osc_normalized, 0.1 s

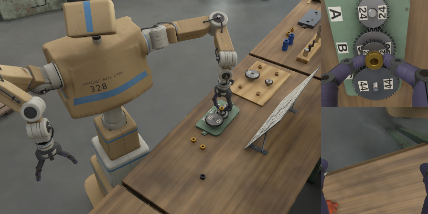R 316 -354 237, 0 0 -100, 0 100 0, 126, tips 0 -74 146, 0 74 147. L 269 490 73, 0 0 -100, 93 36 0, 20, tips 0 18 146, 0 -18 146. Base. Camera 1239 -347 1308, -65 33 -69, 50 86 -6

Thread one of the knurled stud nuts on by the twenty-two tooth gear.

[0.000, 0.000, 0.000, 0.000, 0.000, 0.000, -1.00, 0.000, 0.000, 0.000, 0.000, 0.000, 0.000, 0.000, -0.001, -0.016, 0.000, 0.000, 0.000, 0.92, 0.000, 0.000, 0.000, 0.000, 0.000, 0.000, 0.000, 0.000, 0.000]
